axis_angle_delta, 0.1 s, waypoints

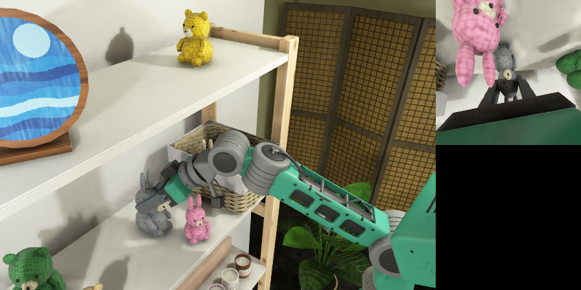R 549 177 1464, 72 26 -65, -34 94 0, 44. Camera 31 600 2010, 51 -69 -52, -81 -59 0

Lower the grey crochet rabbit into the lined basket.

position: 0.0 0.0 0.0; rotation: -0.74 0.53 0.41 0.1; gripper: 3.9
